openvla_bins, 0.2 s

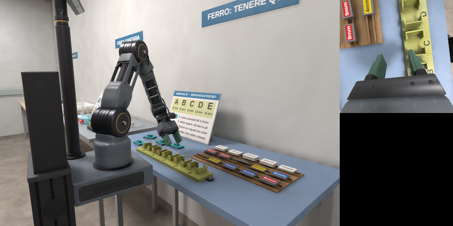R 19 142 1091, 41 84 -36, -77 12 -62, 54. Base. Camera 395, -2 -99 -17

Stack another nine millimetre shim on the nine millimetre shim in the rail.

167 127 128 129 122 126 147 128 128 128
